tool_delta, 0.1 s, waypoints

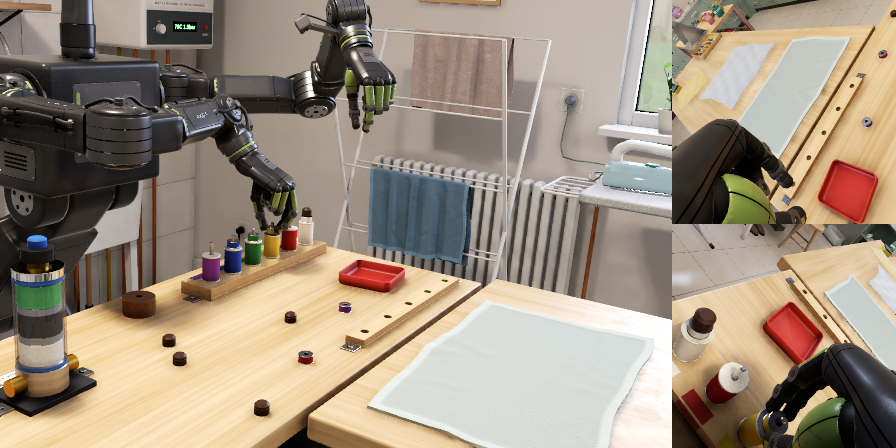R -94 390 1400, 0 100 0, 98 0 -20, 13, tips 14 31 125, 24 58 126, 6 60 125, -10 43 56, -22 41 51. L 59 194 1419, 0 100 0, -50 0 87, 8, tips 15 -30 125, 16 -64 126, 6 -43 74, -10 -40 66, -21 -39 59. Base. Camera 476, 2 26 96, 100 -6 0

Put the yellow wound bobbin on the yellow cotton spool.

R500500500500500501487t500503499i500497499m500498499r500499500l501498502 L500500500500501500501t500500500i499499499m500500500r500500499l500500499 B500500500
